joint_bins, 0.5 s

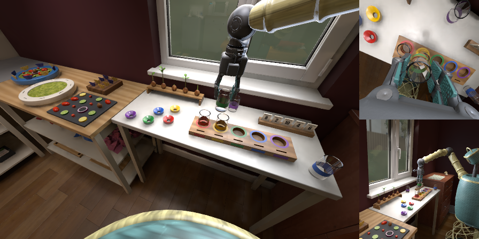R joints 146 24 48 108 -43 -70 55, 641 -46 1009, 0 1 -100, 0 -100 -1, 50. Torso joints 442. Base. Camera 132 19 1298, 73 17 -67, 23 -97 0

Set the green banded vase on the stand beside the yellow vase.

129 157 106 153 104 139 122 101 128 128 128 128
